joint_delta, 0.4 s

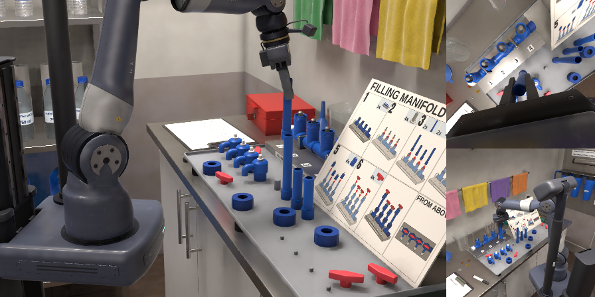R joints -41 22 74 -10 73 42, 448 291 255, 25 0 -97, 2 -100 1, 20. Torso joints 532. Base. Camera 473 -1126 580, -12 94 -31, 99 13 -1

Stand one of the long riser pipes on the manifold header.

R436618273501607505480
